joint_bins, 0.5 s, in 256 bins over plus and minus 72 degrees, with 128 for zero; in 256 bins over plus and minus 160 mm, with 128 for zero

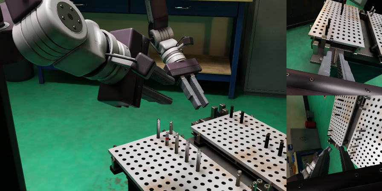R joints 41 55 86 61 70 115, 509 -288 225, 44 71 -55, -3 -60 -80, 26. L joints 2 76 92 122 48 12, 573 41 50, 54 -61 -57, -74 -67 0, 16. Torso joints 703. Camera 578 -824 455, -18 89 -41, 98 20 0

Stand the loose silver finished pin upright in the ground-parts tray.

125 133 118 126 132 145 60 128 128 128 128 128 128 37 128
